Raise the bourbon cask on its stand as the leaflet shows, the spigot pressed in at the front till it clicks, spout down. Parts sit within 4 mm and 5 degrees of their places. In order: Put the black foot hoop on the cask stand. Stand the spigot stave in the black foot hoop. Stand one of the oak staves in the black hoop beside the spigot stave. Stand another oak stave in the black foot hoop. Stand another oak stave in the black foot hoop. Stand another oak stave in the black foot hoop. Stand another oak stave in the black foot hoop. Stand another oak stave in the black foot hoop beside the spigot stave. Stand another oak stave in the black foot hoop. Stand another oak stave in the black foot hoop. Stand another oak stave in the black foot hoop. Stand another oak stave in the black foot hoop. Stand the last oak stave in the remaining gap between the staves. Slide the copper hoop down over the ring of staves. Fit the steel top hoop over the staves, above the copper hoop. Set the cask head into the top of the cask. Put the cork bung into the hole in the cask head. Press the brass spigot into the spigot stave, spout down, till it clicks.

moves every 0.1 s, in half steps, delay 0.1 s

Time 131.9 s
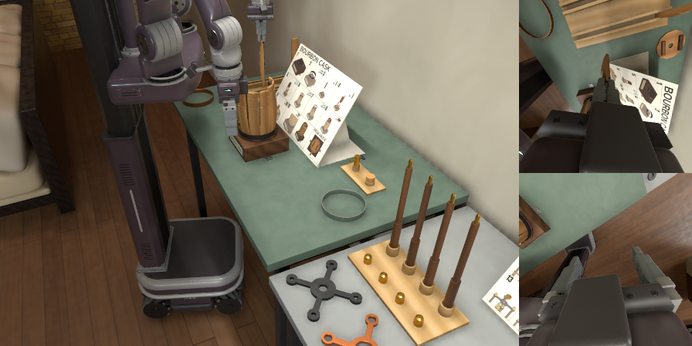C537 R481647498500600500504500400094e450535529 L499654659500600501597500477006e458541649

L490500415496594501500
L498498415498596501500
L504498415498594501500
L509500415498594501500
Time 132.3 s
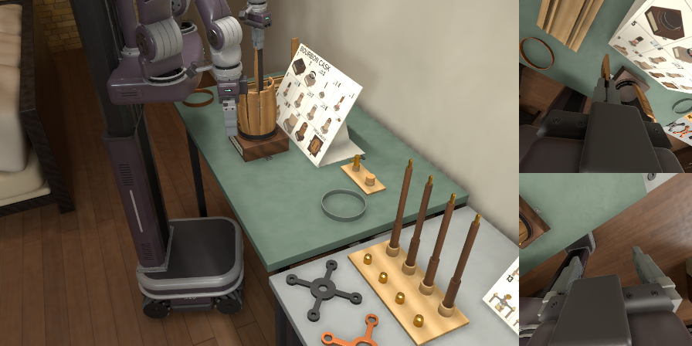C537 R481647498500600500504500400094e450535529 L498655643501600501567500425006e457540643

L513500416496594501500
L515500415496596501500
L517502417498594501500
L516506419498590501500
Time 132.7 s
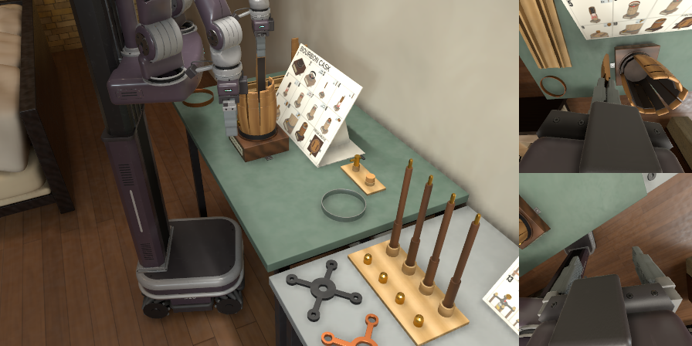C537 R481647498500600500504500400094e450535529 L500655625500600501504501400006e460541635

L516510426498582501500
L511510444497564499500
L507506464497544499500
L503502484498522501500
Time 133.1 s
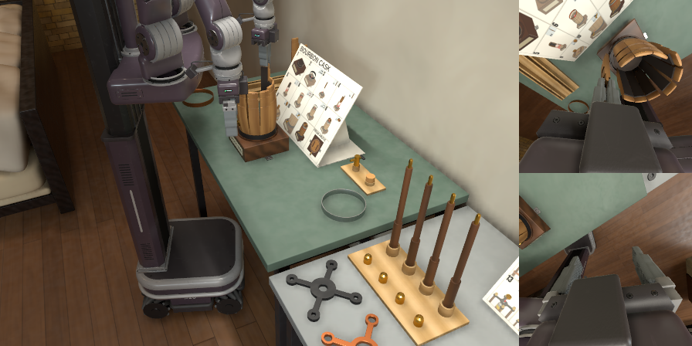C537 R481647498500600500504500400094e450535529 L503656610500600501448501414006e464545627

hold
hold
hold
hold
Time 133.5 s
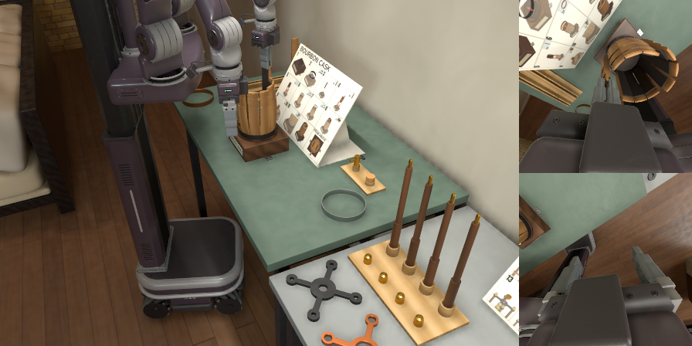C537 R481647498500600500504500400094e450535529 L504657607500600500440500420006e464545626

hold
hold
L497500505
hold
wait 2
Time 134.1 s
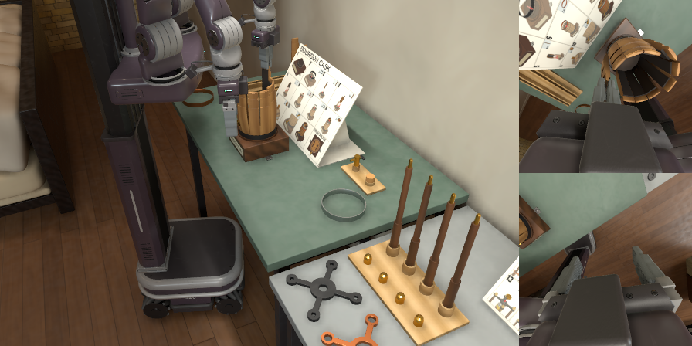C537 R481647498500600500504500400094e450535529 L504657608500600500440500420006e464545626

L497498499
L496502495499500498500
L498504492
L498504492497500499500
L496504495
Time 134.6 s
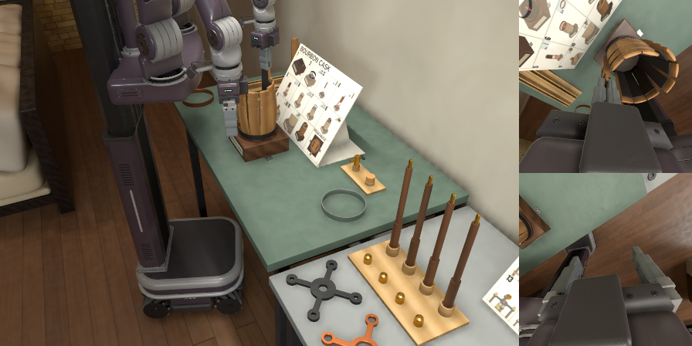C537 R481647498500600500504500400094e450535529 L504658607501600500440500420006e464546625

L496506495
L497508497
L497508499
L499508503499500498500
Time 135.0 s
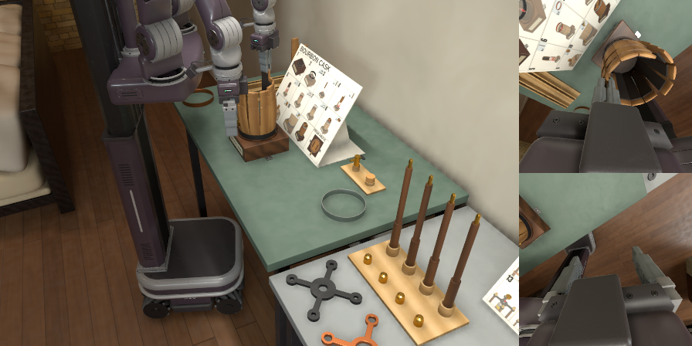C537 R481647498500600500504500400094e450535529 L504659605501600499440500420006e465547624

L499510503
L499510503
L499510503
L499510503
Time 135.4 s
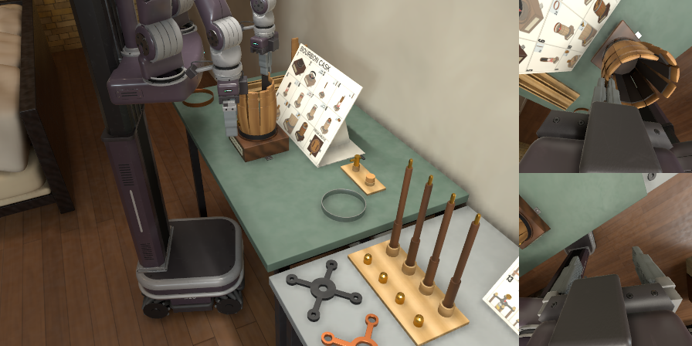C537 R481647498500600500504500400094e450535529 L504662605501600499440500420006e467548624

L498510501
L498508501
L501508502
L501510502
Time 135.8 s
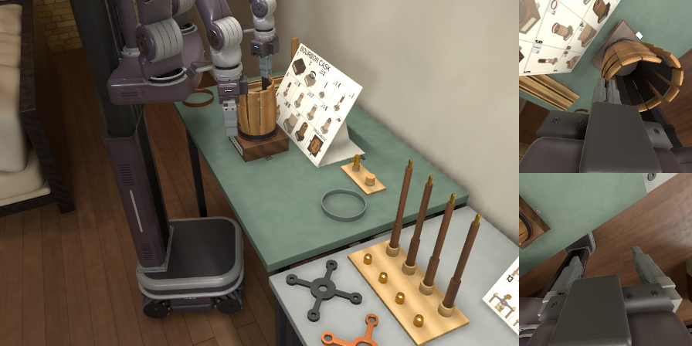C537 R481647498500600500504501400094e450535529 L504664605501600499440500420006e468549623

L499510503
L498506501
L499498503
hold
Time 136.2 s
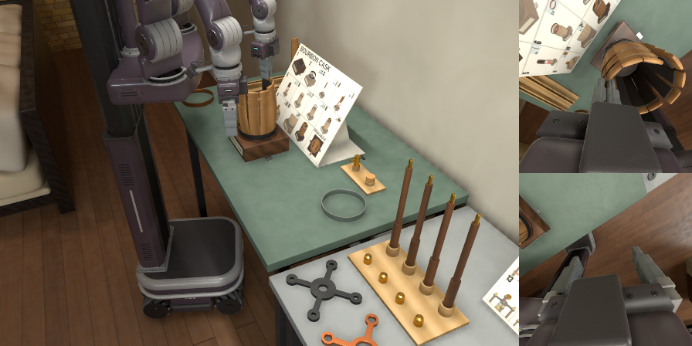C537 R480647498500600500504500400094e450535529 L504665605502600499440500420006e468550622

hold
hold
hold
hold
L498498501500500500510
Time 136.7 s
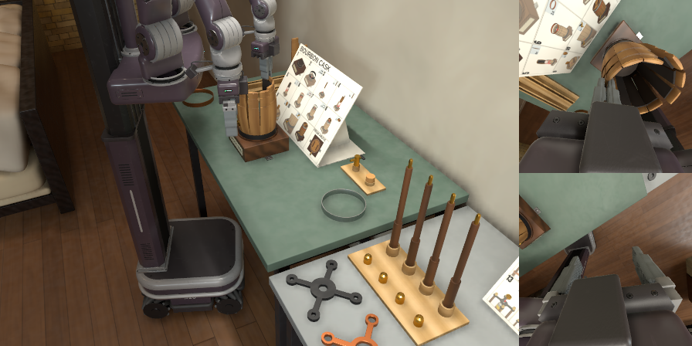C537 R481647498500600500504501400094e450535529 L504665605501600499440500420006e468550623

hold
hold
L497500503
L496500501500500500508
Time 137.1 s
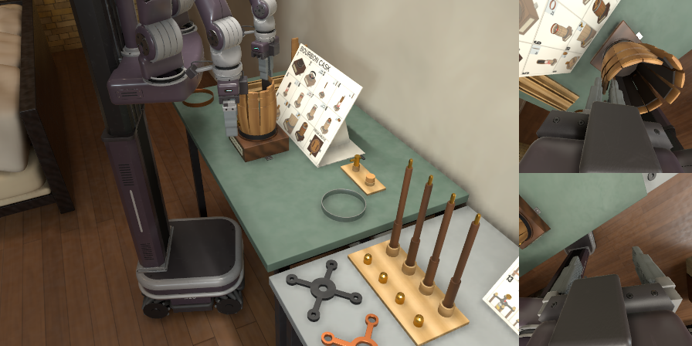C537 R481647498500600500504500400094e450535529 L504665605501600499440500420016e468550623

L492498496
L494498494
hold
hold
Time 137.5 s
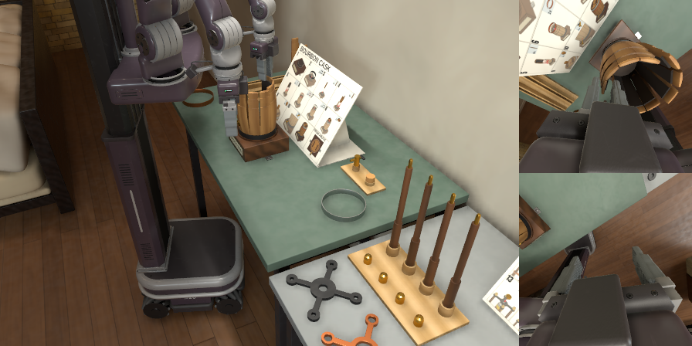C537 R481647498500600500504501400094e450535529 L503665604501600499440500420024e468550622

hold
L497484503
L497470503
L497464503
L499466503
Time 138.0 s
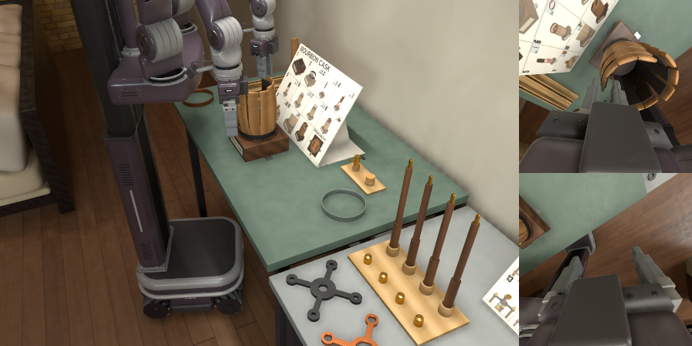C537 R481647498500600501504501400094e450535529 L503662604501600499440500420024e466548623

L499478503
hold
hold
hold
B503503500
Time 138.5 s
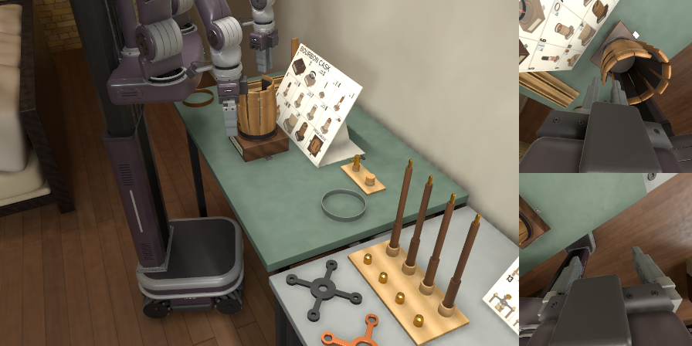C537 R481647498500600500504501400094e450535529 L503658604501600499440500420024e464546624

B512510500
B521517500
B523519500
B517514500
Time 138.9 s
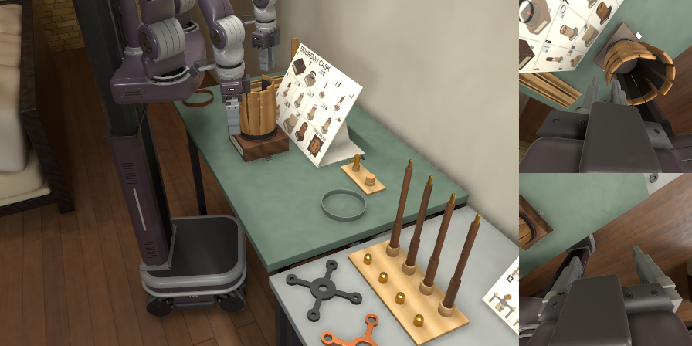C537 R484647501500600501504501400094e454535533 L506657607502600499440500420024e468546628

hold
hold
hold
hold
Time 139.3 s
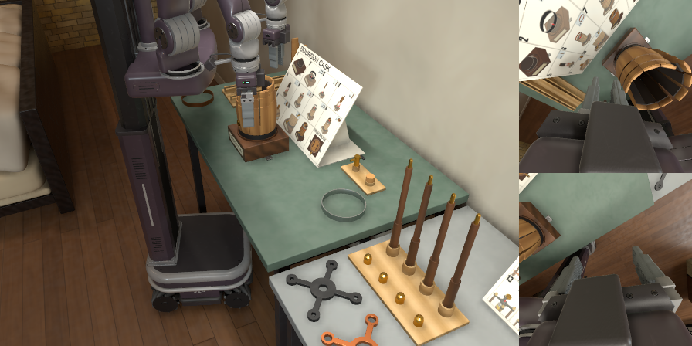C537 R490647507499600500505500400094e458535537 L512658613501600498440499420024e472546632

hold
hold
hold
hold
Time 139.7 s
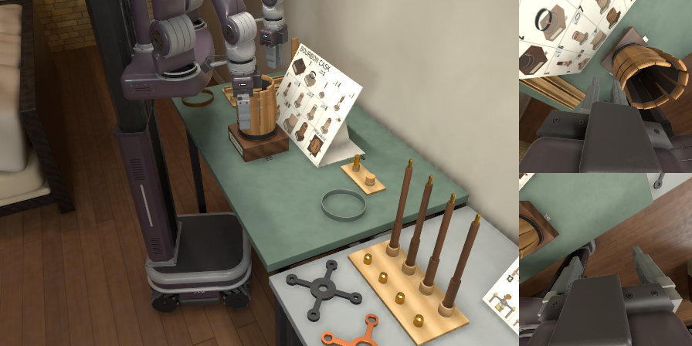C537 R489647506500600500504500400094e458535537 L512658612501600499440500420024e472546632

hold
hold
L504496518500494500500
L513492540500488500500
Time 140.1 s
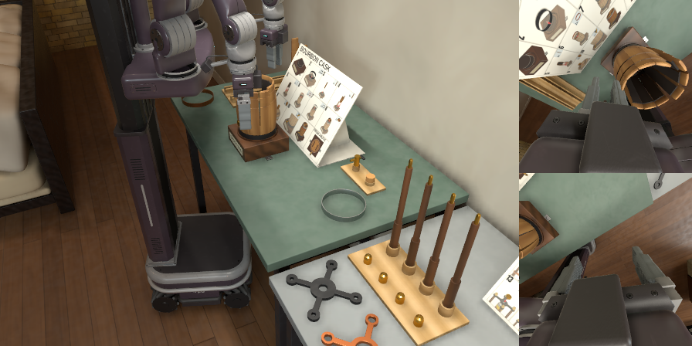C537 R489647505500600501504501400094e458535537 L511658611501600499440500420024e472546632

L523486570500480500500
L531480595500470500500
L537476610500464500500
L540476617502464499500
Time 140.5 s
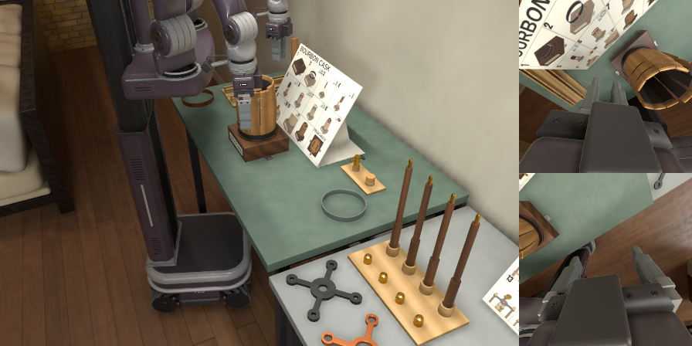C537 R489647506500600501504501400094e458535537 L516655625501600498453499412024e473544639

L541478621502462499500
L540482624503460501500
L542490625503460501500
L542500625504460501500
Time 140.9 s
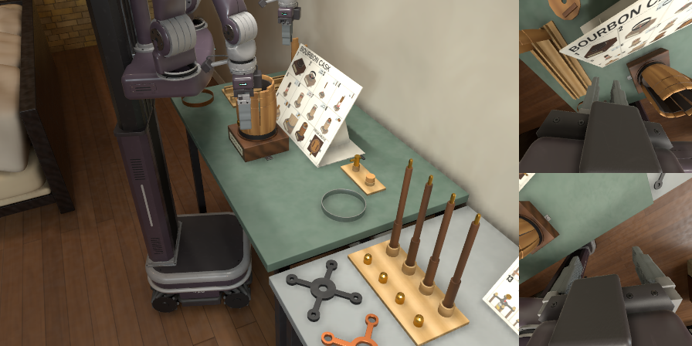C537 R489647506500600501504501400094e458535537 L525651650501600498479498402024e476544651

L541514621504462499500
L540526619504462499500
L540540617502462499500
L538552612502464499500
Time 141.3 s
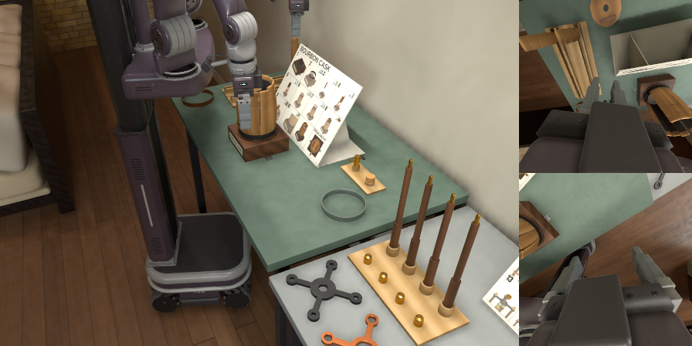C537 R489647506500600501504501400094e458535537 L534654675500600499507499400024e484550663

L532564601502470499500
L528566588504474499500
L521554565504480499500
L512536538504486499500
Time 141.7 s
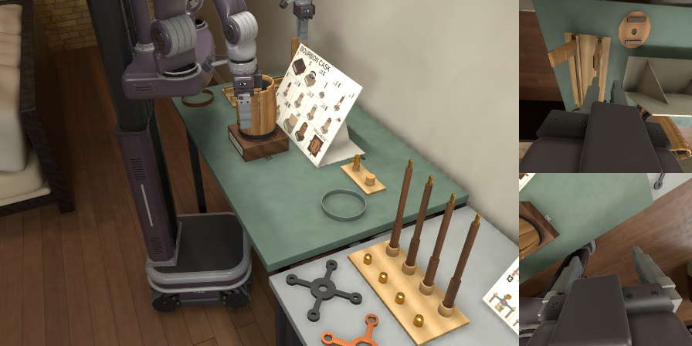C537 R489647506500600500504500400094e458535537 L541666697499600499529499404024e493564676

L505516517
L499504504501498497500
L498498501
hold
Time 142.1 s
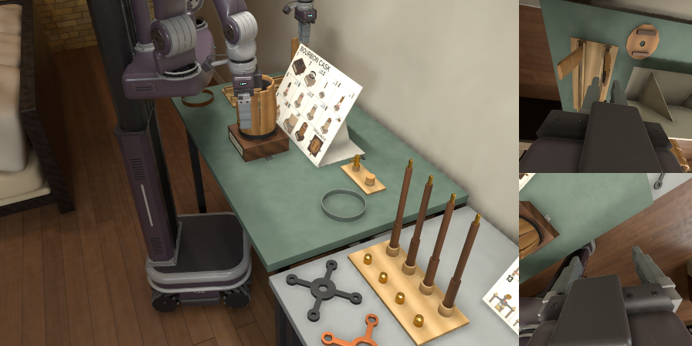C537 R489647506500600500504500400094e458535537 L543671702500600500535500406024e495569679

hold
hold
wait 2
L499498496
hold
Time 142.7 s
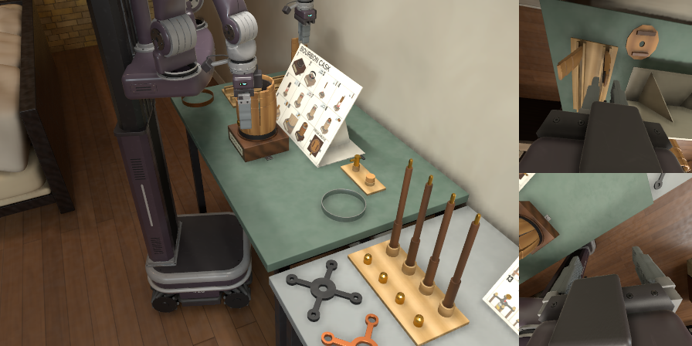C537 R489647506500600500504500400094e458535537 L543671702500600500535500406024e495569679

hold
hold
L497508497
L498520494500498500500
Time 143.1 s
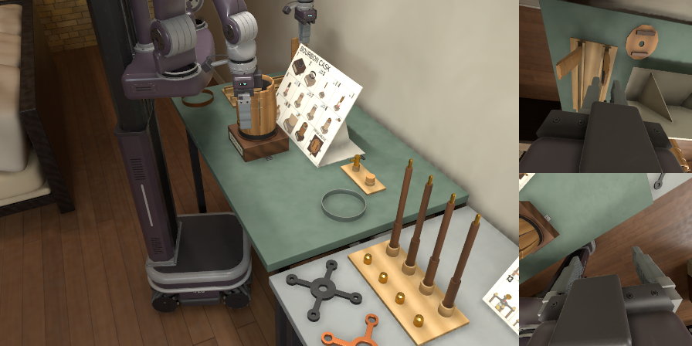C537 R489647506500600500504500400094e458535537 L543671702500600500535500406024e495569679

L498528494
L497526499
L498514501
hold
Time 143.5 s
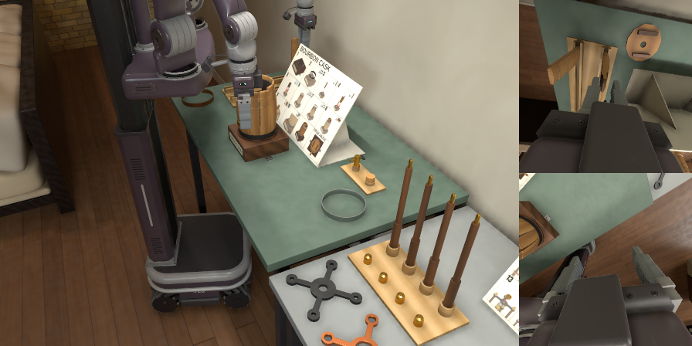C537 R489647506500600500504500400094e458535537 L543677701500600500536500407024e497572679

L497498499
L497498499500500500476
hold
hold
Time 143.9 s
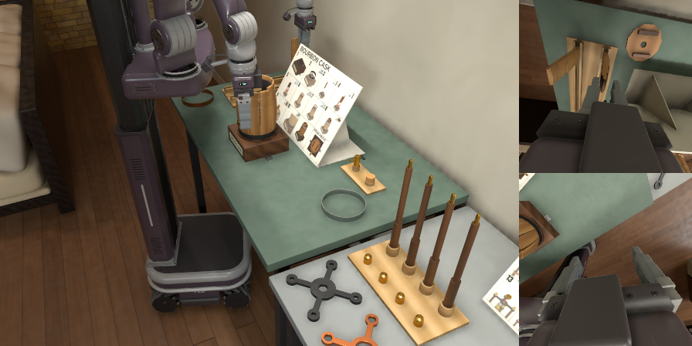C537 R489647506500600500504500400094e458535537 L543677701500600500536500407024e497573679

hold
hold
hold
hold
hold
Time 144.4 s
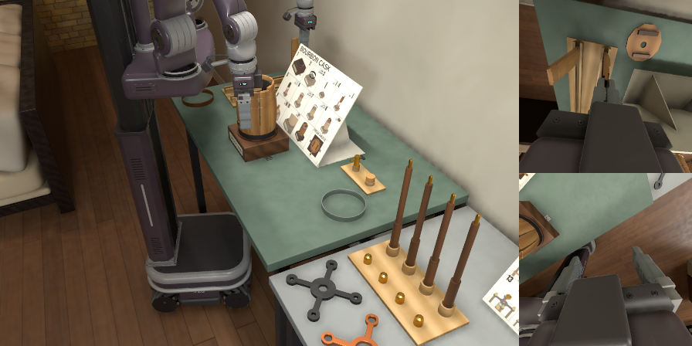C537 R489647506500600500504500400094e458535537 L543677701500600500536500407006e497573679

hold
hold
L498482501
L497464499500502500500
L492450496502506499500
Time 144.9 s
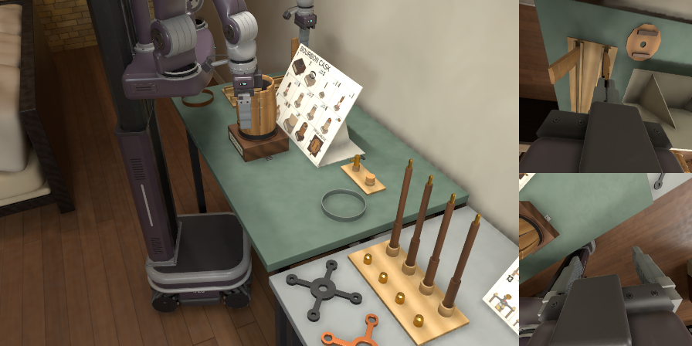C537 R489647506500600500504500400094e458535537 L543675701500600500536500407006e497572679

L487446492500512500500
L476446483500528500500
L462452472500544500500
L445458459500564500500
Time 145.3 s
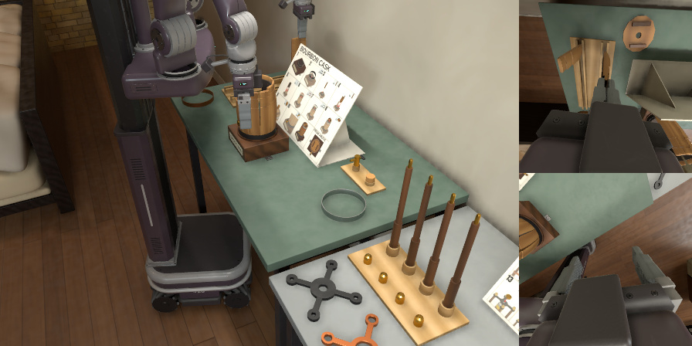C537 R489647506500600500504500400094e458535537 L540664698501600501521500402006e492563677

L431464449499580503500
L423472443499588503500
L420476442499592503500
L422482441499592503500
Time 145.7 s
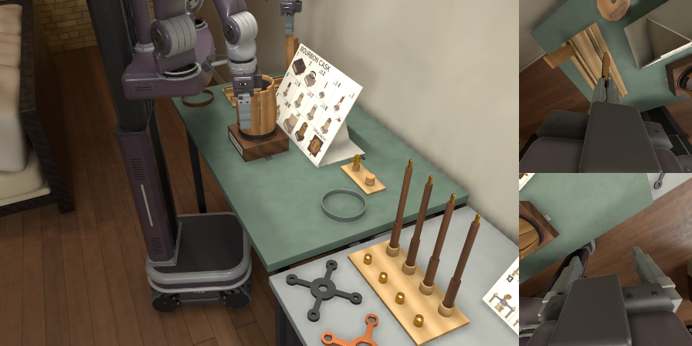C537 R489647506500600500504500400094e458535537 L526658687501600501464501407006e482552670

L426486440499592503500
L427490437499594503500
L429492435499594503500
L434494431498594501500
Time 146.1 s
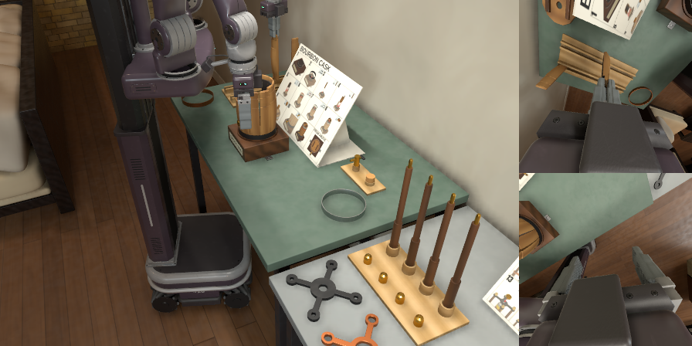C537 R489647506500600500504500400094e458535537 L511655674500600501413501450006e471543662

L441496428498594501500
L452498421499594503500
L462500415499594503500
L473500410496594501500
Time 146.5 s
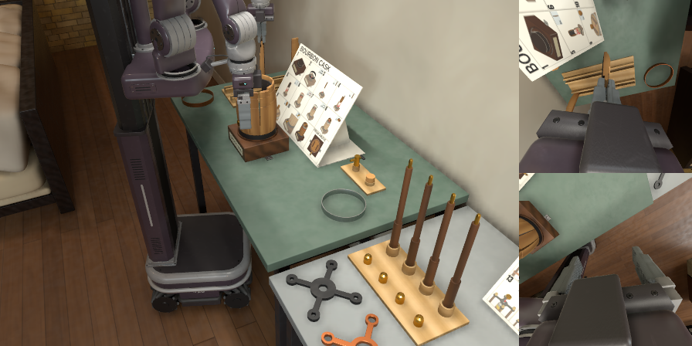C537 R489647506500600500504500400094e458535537 L500654658500600502401500516006e462539654

L482500405496594501500
L488500403496592501500
L491500400496592501500
L494500397496592501500
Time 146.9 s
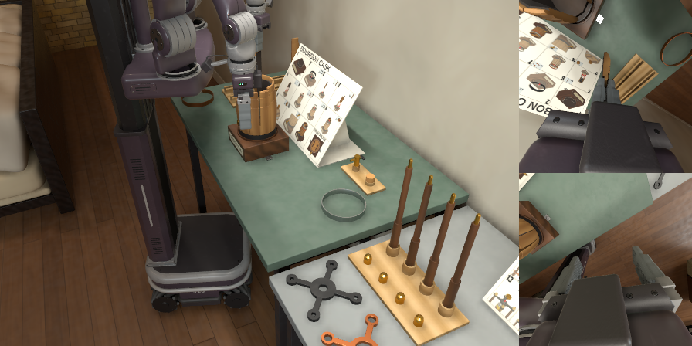C537 R489647506500600500504500400094e458535537 L496655638500600501434499575006e460538646

L496502396498590501500
L497506406496582501500
L496510423496568501500
L499510444496552501500
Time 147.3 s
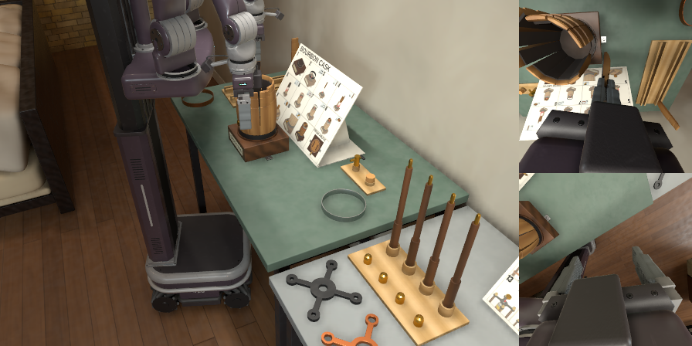C537 R489647505500600500504500400094e458535537 L495656618500600501489499599006e461540637

L500506460498536501500
L500502481498518501500
L498500494
hold
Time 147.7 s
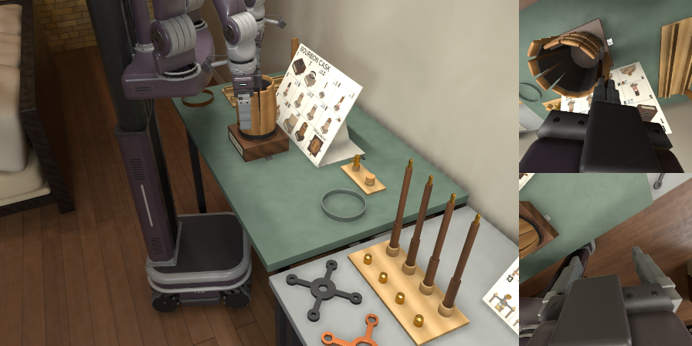C537 R489647505500600500504500400094e458535537 L495657610500600501511499599006e463542632

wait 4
L499500504
hold
L499498504500502500500
L499498503
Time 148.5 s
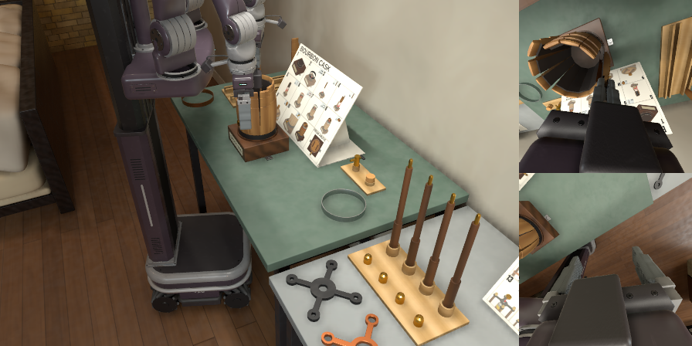C537 R489647506500600500504501400094e458535537 L495657610500600500511500599006e463542632

hold
hold
L499500498499500498500
L500502494
L501504491499498498500
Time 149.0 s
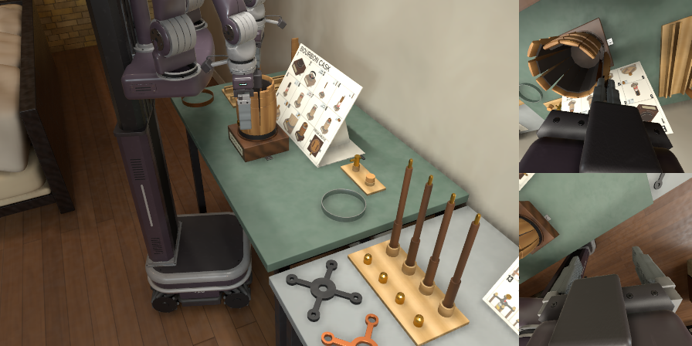C537 R489647506500600500504501400094e458535537 L496657610500600500512500599006e463542632

L501504491
L500504494497500499500
L500506494
L499508498
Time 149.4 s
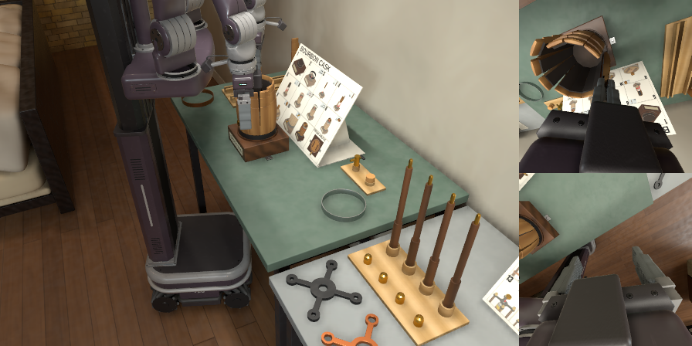C537 R489647506500600500504501400094e458535537 L496658608501600500511500599006e464543630

L498510501
L499510503
L499510503
L499510503
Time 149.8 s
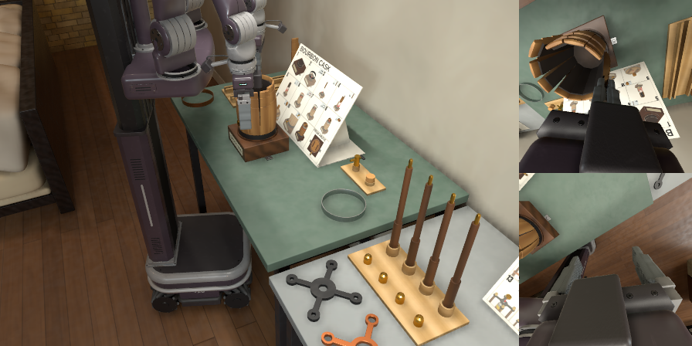C537 R489647506500600500504500400094e458535537 L496661607501600499512500599006e465544629

L499510503
L499510503
L501510502
L501510502
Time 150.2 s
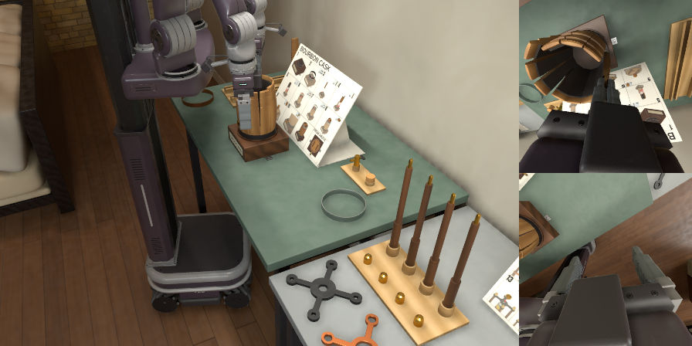C537 R489647506500600500504500400094e458535537 L496663607501600499512501599006e467546628

L501510502
L499508503
L499508503
L499498503
